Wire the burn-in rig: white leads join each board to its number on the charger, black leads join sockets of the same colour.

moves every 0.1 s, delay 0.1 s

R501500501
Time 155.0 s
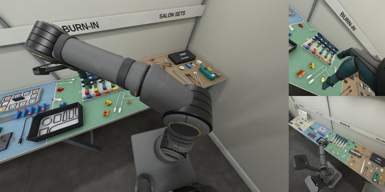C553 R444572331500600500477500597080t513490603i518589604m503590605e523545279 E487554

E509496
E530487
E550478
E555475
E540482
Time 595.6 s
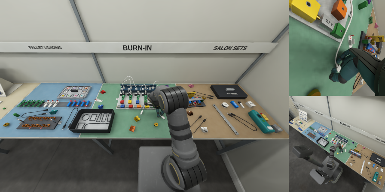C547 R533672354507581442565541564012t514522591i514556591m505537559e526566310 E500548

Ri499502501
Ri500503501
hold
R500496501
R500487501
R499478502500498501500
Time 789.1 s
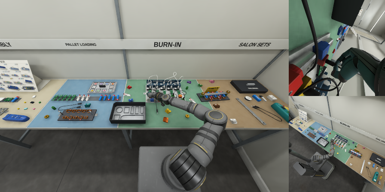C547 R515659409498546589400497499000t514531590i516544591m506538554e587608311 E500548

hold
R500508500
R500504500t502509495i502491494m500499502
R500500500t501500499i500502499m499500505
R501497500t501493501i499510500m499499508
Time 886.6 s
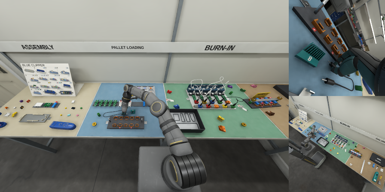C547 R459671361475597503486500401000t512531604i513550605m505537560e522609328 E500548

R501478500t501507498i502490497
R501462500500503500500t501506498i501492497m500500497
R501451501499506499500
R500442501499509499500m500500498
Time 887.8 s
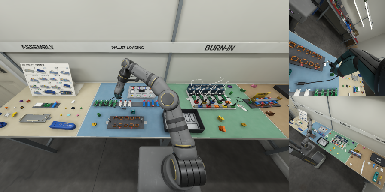C547 R460617360482598508451498413001t513530604i513549605m506538553e529584323 E500548

R508436486498515498500t501515494i502486494
R509437483498515498500t501513495i502487495
R510438481498515498500t501507498i501493498
R512439479498515498500
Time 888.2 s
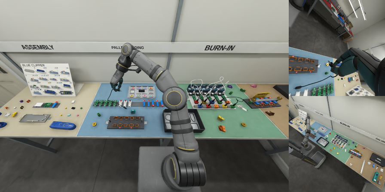C547 R462594355486599509436498424001t512530604i514549605m506538553e532573317 E500548

R516441481498515498500
R519446493498516497500i501491497
R522454504498518497500t500510497i501489496
R529468502498518497500t501512496i502488495
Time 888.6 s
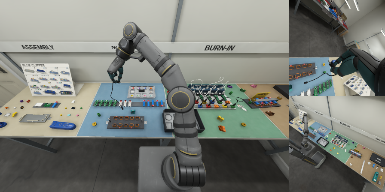C547 R468574350491599509422498438001t513530604i514549605m506538553e533565311 E500548

R536482491498517498500t501515495i502485494
R537492482498514498500t502516493i503484493
R531497480499510498500t502517493i503484493
R518499486499505499500t502518493i503483493
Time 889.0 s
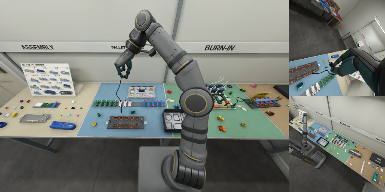C547 R479567347495600508411499455000t512531604i514549605m506538553e542558303 E500548

hold
hold
hold
hold
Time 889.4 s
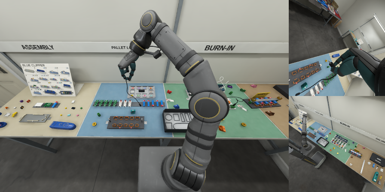C547 R482567344496600508410500457000t512531604i513549605m506538553e547555297 E500548

hold
R501500501
R502501501
hold
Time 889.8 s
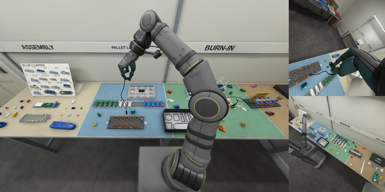C547 R482567344496600508410500457000t512531604i513549605m506538553e547555297 E500548

hold
R501499500
hold
hold
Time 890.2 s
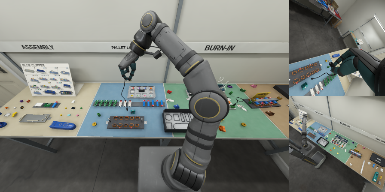C547 R483568344496600508410500457000t512531604i513549605m506538553e547555297 E500548

hold
hold
hold
hold
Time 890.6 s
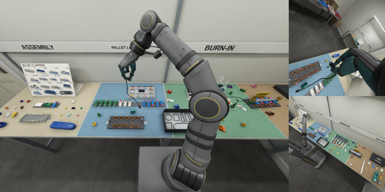C547 R483568344496600508410500457000t512531604i513549605m506538553e547555297 E500548

hold
hold
hold
hold
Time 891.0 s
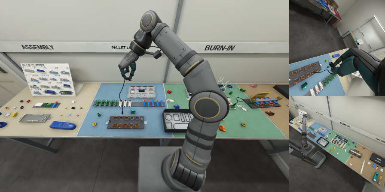C547 R483568344496600508410500457000t512531604i513549605m506538553e547555297 E500548

hold
hold
hold
hold
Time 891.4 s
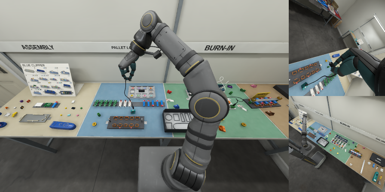C547 R483568344496600508410500457000t512531604i513549605m506538553e547555297 E500548

hold
hold
hold
hold
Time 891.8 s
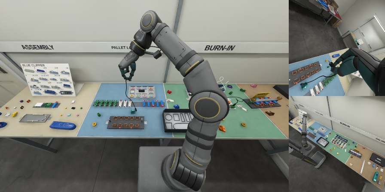C547 R483568344496600508410500457000t512531604i513549605m506538553e547555297 E500548

hold
hold
hold
hold
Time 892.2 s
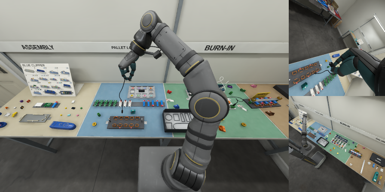C547 R483568344496600508410500457000t512531604i513549605m506538553e547555297 E500548

hold
hold
Rt502516494i503482492
hold
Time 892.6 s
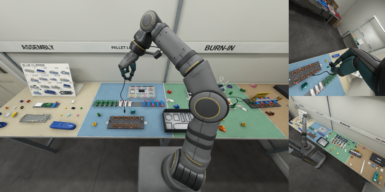C547 R483568344496600508410500457000t512531604i514549605m506538553e547555297 E500548

hold
Rt503513494i500490495
Rt503512495
Rt502497503i495505503m500498510
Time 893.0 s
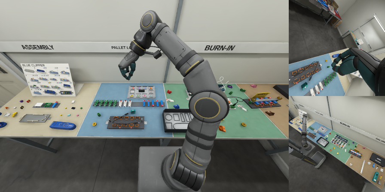C547 R483568344496600508410500457000t511539601i520540602m506538553e547555297 E500548

Rt501494504i494507504
Rt501495503i494505503
Ri498499501
Rt504496502i499501501
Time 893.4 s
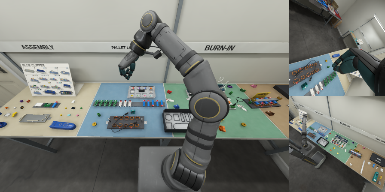C547 R483568344496600508410500457000t508539603i515543605m506536562e547555297 E500548

Rt503488503i498512503
Rt503475504i498527503
Rt504461501i498535500
Rt503468499i500532497
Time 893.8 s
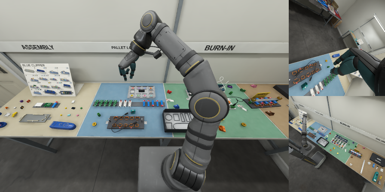C547 R483568344496600508410500457013t510522607i513560608m506536563e547555297 E500548

Rt502475496
Ri501514497
hold
Ri500504499
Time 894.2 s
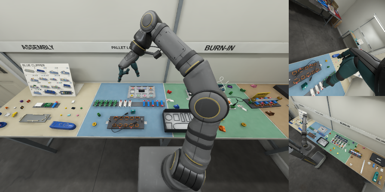C547 R483568344496600508410500457057t513492604i513586605m506536563e547555297 E500548

hold
R500503501499502500500t500507501i499493501e502502502
R497512504498505500500t500511497i499488495
R494524507496509499500t500514491i500488491
R490536510494513499500t500513487i501491488
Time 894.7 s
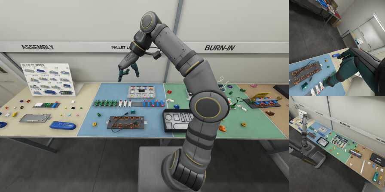C547 R482569345496600507409500459049t513497604i512580606m506536563e547555297 E500548

R487546511493517498500t500511490i501492490
R485552513493519498500t501511494i501490494
R485556514493521497500t501510497i501490497
R484557514494521496500t501511499i501490499
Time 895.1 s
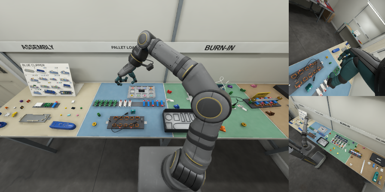C547 R478584348499600499403499477026t513512592i513567592m506536563e549555297 E500548

R484557514495522496500t500504500i500499500
R484557514496522495500t500501499i500498499m500500498
R484558515498522495500t500495500i500497500m499500500
R483558514499522494500t500501500
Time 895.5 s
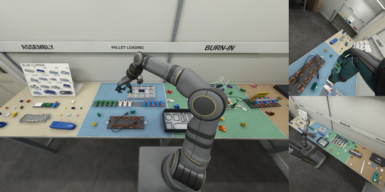C547 R472604353503600491400504503015t514520590i514560591m506536562e547556299 E500548

R483558514501522494500t500503501i500496501m500500501
R483558513503522494500t500504500
R484559513504521494500t501504500
R486559511505519495500t501502499i501496499m500500499
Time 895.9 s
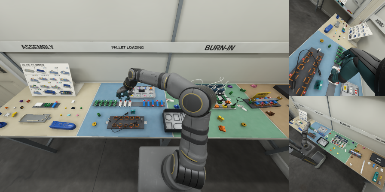C547 R466625358508599489405511530012t514521591i514556592m505536562e541558303 E500548

R489558509505516495500t500499500i500499500m500501500
R493553505504510497500t500499500i500499500
R496545503t500501500i500502500
R499534501i500501500
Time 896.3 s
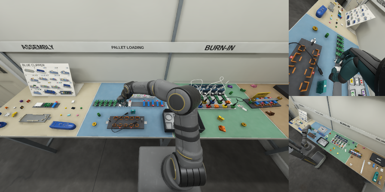C547 R462646361512599492414515549010t514522590i515554592m505537562e533562307 E500548

R500523500
R501512500
hold
hold
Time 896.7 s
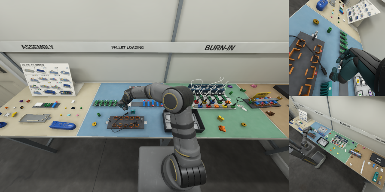C547 R462656361512599492414515549009t514524590i515555592m505537562e530565310 E500548

hold
hold
R503508499500501500500
R505517498500502500500
R507527497500502500500
